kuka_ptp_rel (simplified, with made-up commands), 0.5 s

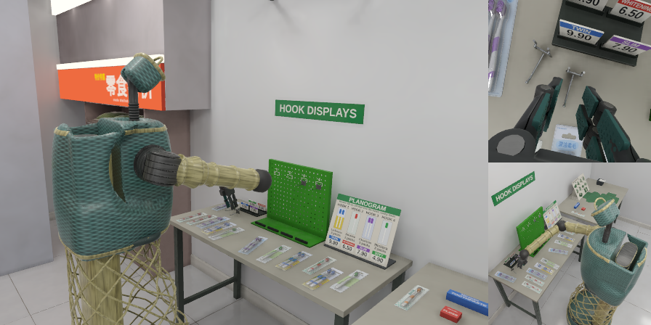R joints 76 2 85 84 57 80 83, 747 265 69, 34 1 -94, 5 -100 0, 33. Torso joints 696. Base. Camera -499 -1481 798, 59 78 -21, 80 -60 2

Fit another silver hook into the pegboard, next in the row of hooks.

PTP_REL {A1 -1.37, A2 -0.62, A3 -0.04, A4 -3.89, A5 -1.22, A6 -2.41, A7 -2.25}
GRIP(17.0)
SET_torso({t1 -1.3})
